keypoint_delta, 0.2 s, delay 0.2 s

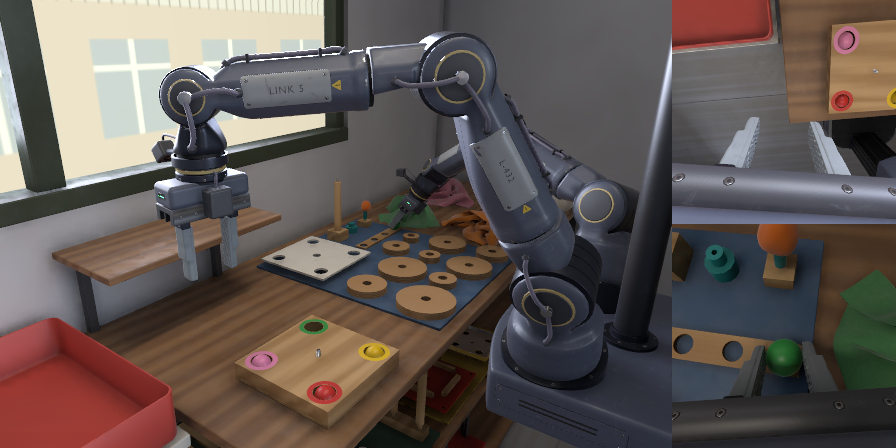R 190 554 1574, -52 82 24, 41 0 91, 36. L -171 281 633, 1 100 0, 73 0 68, 50. Base. Camera 591, 0 34 94, 100 0 0

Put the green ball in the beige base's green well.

R500491500504500510495500490 L500500500 B500500500
